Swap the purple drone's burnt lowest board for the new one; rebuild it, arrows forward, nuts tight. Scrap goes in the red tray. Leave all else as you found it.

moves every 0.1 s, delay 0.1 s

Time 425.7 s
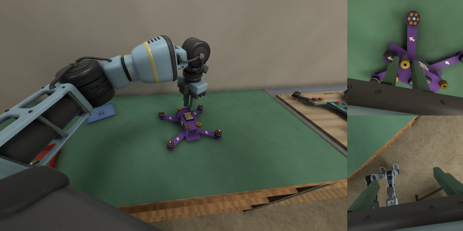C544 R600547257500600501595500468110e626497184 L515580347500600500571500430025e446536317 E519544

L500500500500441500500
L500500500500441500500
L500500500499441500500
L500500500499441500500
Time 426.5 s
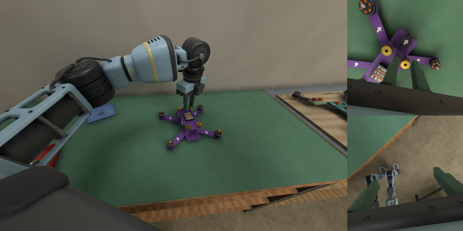C544 R600547257500600501595500468110e625497184 L515580347500600500556500583025e446536317 E519544

L500500500499441500500
L500500500499441500500
L500500500500441501500e501497500
L500500500500441501500
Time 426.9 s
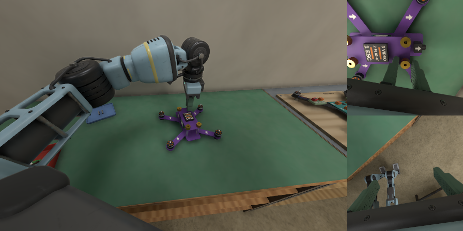C544 R600547257500600501595500468110e625497184 L515580347500600500472500596025e446536317 E519544

L500500500500440500500
L500500500500440500500
L500500500499441501500
L500500500499441501500
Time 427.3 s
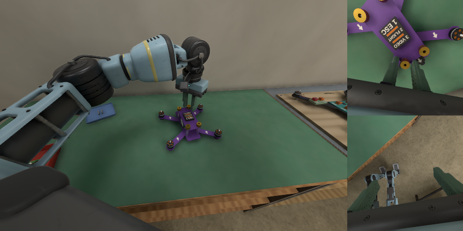C544 R600546257500600501595500468110e625497184 L515580347500600500408500539025e446535317 E519544

L500500500500441501500
L500500500500441501500e499494499
L500500500500441500500
L500499500500441500500
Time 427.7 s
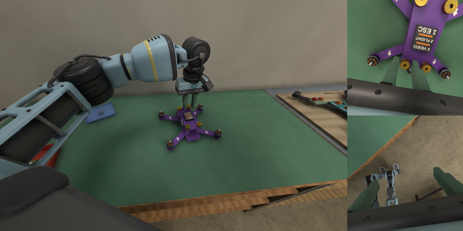C544 R600546257500600501595500468110e625497184 L515580347500600500411500454025e445534317 E519544

L500501500499441501500
L500500500499441501500
L500500500500443500500
L500500500500461500500
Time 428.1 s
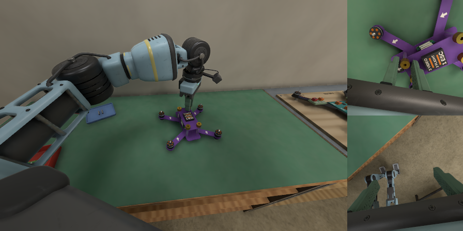C544 R600547257500600501595500468110e625497184 L515580347500600500479500402025e445534317 E519544

L500500500500484500500
hold
hold
L500500500500500500489
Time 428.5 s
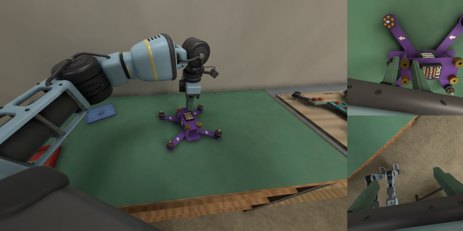C544 R600547257500600501595500468110e625497184 L516580347500600500504500400025e445534317 E519544

hold
hold
L500500500500500500495
L500500500500502500500
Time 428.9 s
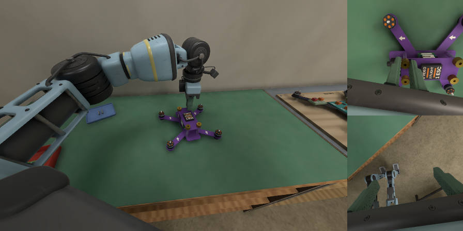C544 R600546257500600501595500468110e625497184 L516580347500600500504500400017e445534317 E519544

L500500500500520500500
L500500500500543500500
L500500500500555500500
L500500500500558500500
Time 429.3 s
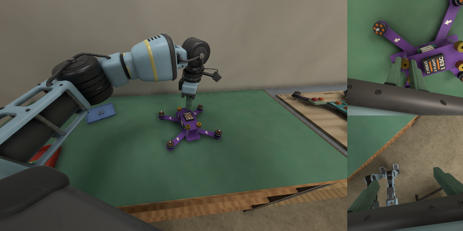C544 R600546257500600501595500468110e625497184 L515580347500600500453500412017e446534317 E519544

L500500500500559499500
L500500500500559499500
L500500500501560499500
L500500500501559499500
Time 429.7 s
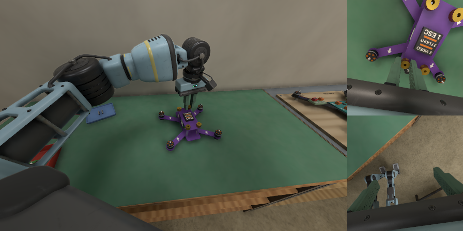C544 R600546257500600501595500468110e625497184 L515580347500600500402500480017e446535317 E519544

L500500500500559499500
L500500500500559499500
L500500500500560499500
L500500500500559499500
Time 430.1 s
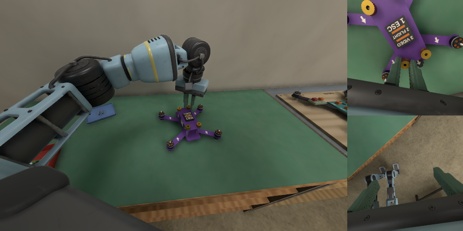C544 R600546257500600501595500468110e625497184 L515580347500600500422500563017e446536317 E519544

L500500500500559499500
L500500500500559499500
L500500500500559499500
L500500500500559499500
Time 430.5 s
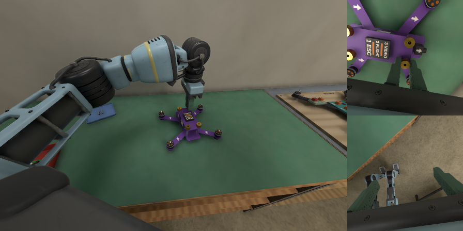C544 R600546257500600501595500468110e625497184 L515580347500600500499500600017e446536317 E519544

L500500500500560499500e499497500
L500500500500559499500
L500500500500559500500
L500500500500559500500
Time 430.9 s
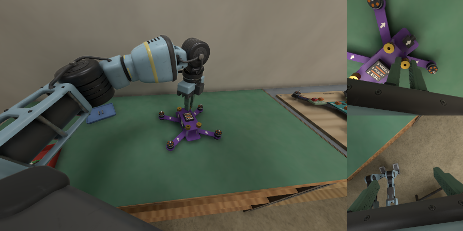C544 R600547257500600501595500468110e626497184 L515580347500600500576500564017e446536317 E519544

L500500500500559499500
L500500500500559499500
L500500500500559499500
L500500500501559499500
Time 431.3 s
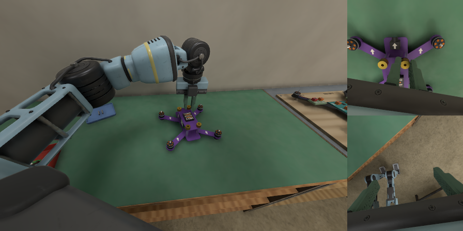C544 R600547257500600501595500468110e625497184 L515580347500600500598500482017e446537317 E519544

L500500500501559499500
L500500500500558499500
L500500500500539500500
L500500500500516500500
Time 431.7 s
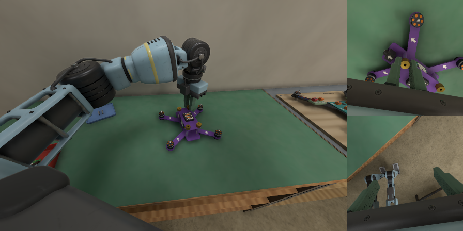C544 R600547257500600501595500468110e626497184 L516580347500600500558500419017e446537317 E519544

hold
hold
L500500500500500500510
L500500500500500500508
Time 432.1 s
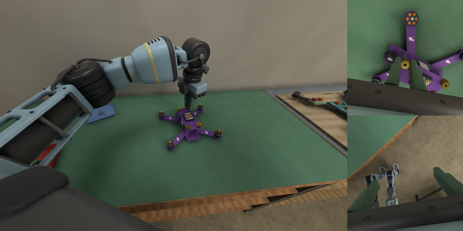C544 R600547257500600501595500468110e626497184 L516580347500600500556500417021e446537317 E519544

hold
hold
L500500500500499500500
L500500500500481500500
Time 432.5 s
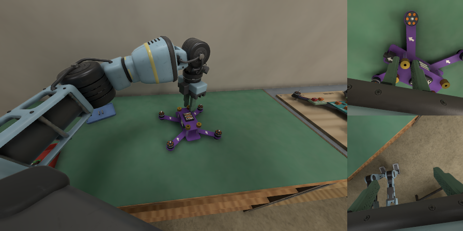C544 R600547257500600501595500468110e626497184 L516580347500600500556500417025e446537317 E519544

L500500500500458500500
L500500500500446500500
L500500500500443500500
L500500500499443501500
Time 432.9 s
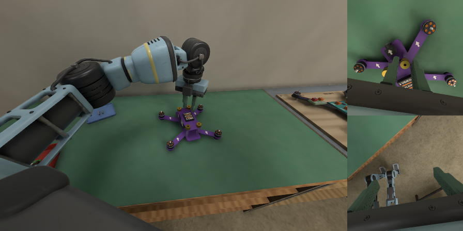C544 R600547257500600501595500468110e626497184 L516580347500600500597500475025e446537317 E519544

L500500500499443501500e499496499
L500500500500443500500
L500499500500442500500
L500500500500442500500
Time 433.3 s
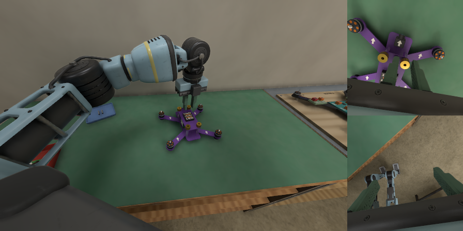C544 R600546257500600501595500468110e625497184 L515580347500600500582500557025e446536317 E519544

L500501500500443501500
L500501500500443500500
L500500500500443500500
L500500500499443500500
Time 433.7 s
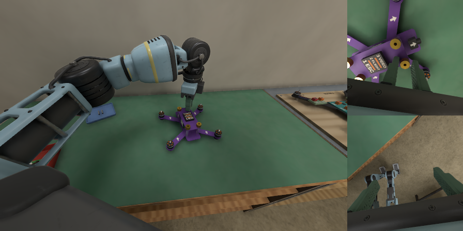C544 R600546257500600501595500468110e625497184 L515580347500600500512500599025e445536317 E519544

L500500500499443500500
L500500500500442501500
L500500500500443501500
L500500500500443500500
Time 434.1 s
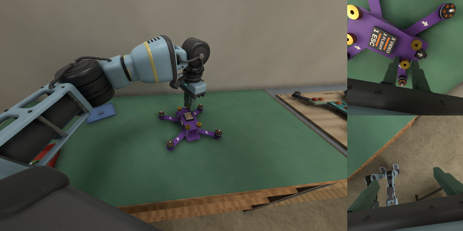C544 R600546257500600501595500468110e625497184 L515580347500600500433500574025e446536317 E519544

L500500500500442500500e499497500
L500500500500442501500
L500499500499443501500
L500499500500443500500
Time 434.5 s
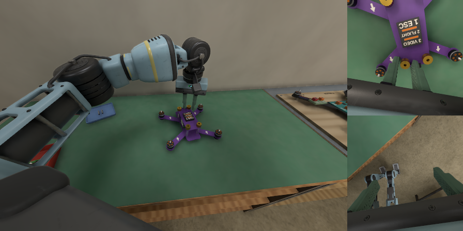C544 R600546257500600501595500468110e625497184 L515580347500600500400500497025e446535317 E519544

L500500500500443500500
L500500500500443501500
L500500500500445501500
L500500500500462500500
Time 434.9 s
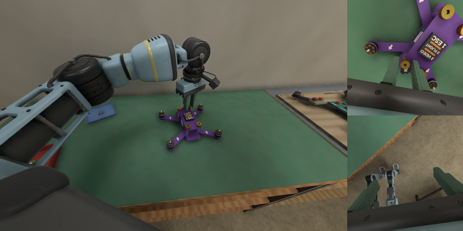C544 R600546257500600501595500468110e625497184 L516580347500600500435500424025e446535317 E519544

L499500500500484500500
hold
L500500500
L501500500500500500484
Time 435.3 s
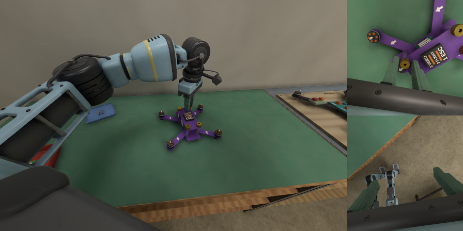C544 R600546257500600501595500468110e625497184 L515580347500600500447500415025e446535317 E519544

hold
L500500500
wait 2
L500501500
L500503500500502500500
L500503500500520500500
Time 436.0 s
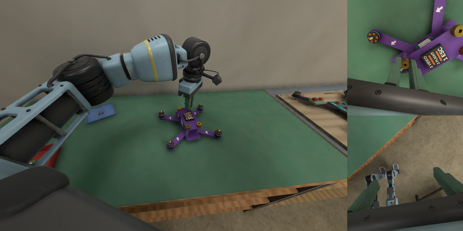C544 R600546257500600501595500468110e625497184 L515580347500600500447500415016e446535317 E519544

L500503500500542499500
L500503500500554499500
L500503500500557499500
L500503500500557500500e500498500
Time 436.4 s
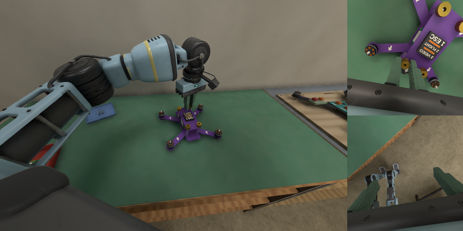C544 R600546257500600501595500468110e625497184 L515580347500600500408500461016e446535317 E519544

L500503500500557499500
L500503500500557499500
L500503500500558499500
L500503500500558499500
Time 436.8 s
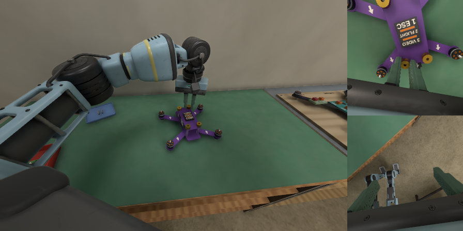C544 R600546257500600501595500468110e625497184 L515580347500600500410500544016e446535317 E519544

L500503500500557499500
L500503500500557499500
L500503500500558500500
L500503500500558500500
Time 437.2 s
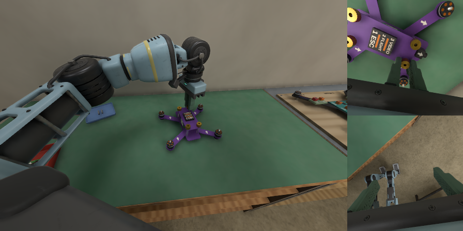C544 R600546257500600501595500468110e625497184 L515580347500600500473500596016e446536317 E519544

L500503500500557499500
L500503500500557499500
L500503500500558499500
L500503500500558500500
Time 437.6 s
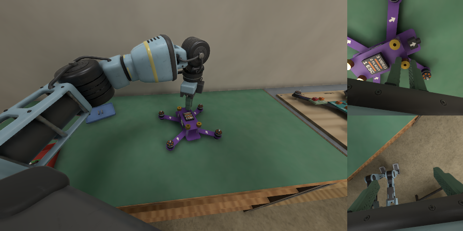C544 R600546257500600501595500468110e625497184 L515580347500600500554500584016e446536317 E519544

L500503500500556500500
L500503500500538499500
L500503500500517500500
hold
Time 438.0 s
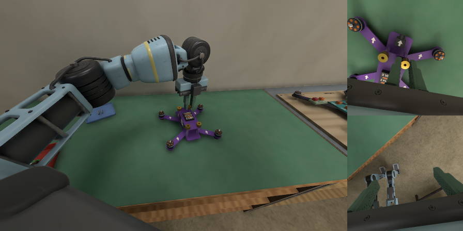C544 R600546257500600501595500468110e625497184 L515580347500600500594500535016e446537317 E519544

hold
L500503500500507500500
L500503500500512500500e500499500
L500503500500510500500
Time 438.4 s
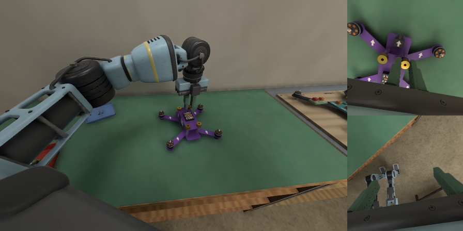C544 R600546257500600501595500468110e625496184 L515580347500600500596500528016e446536317 E519544

hold
hold
hold
L500501500500501500512
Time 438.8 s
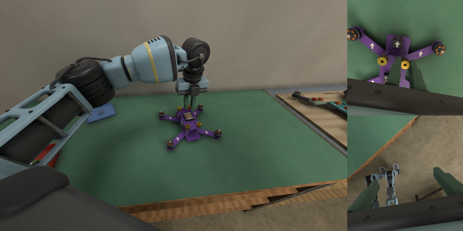C544 R600546257500600501595500468110e625497184 L515580348500600500597500523016e446536317 E519544

L500500500
hold
hold
hold
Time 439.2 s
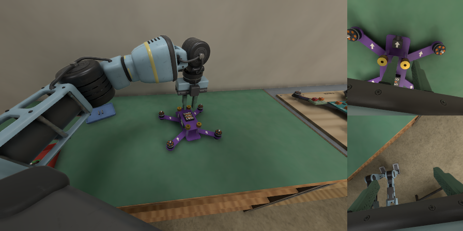C544 R600546257500600501595500468110e625497184 L515580347500600500598500522028e446536317 E519544

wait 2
L500489500
L499478501500496500500
L495470506500481500500
L489469513500467500500
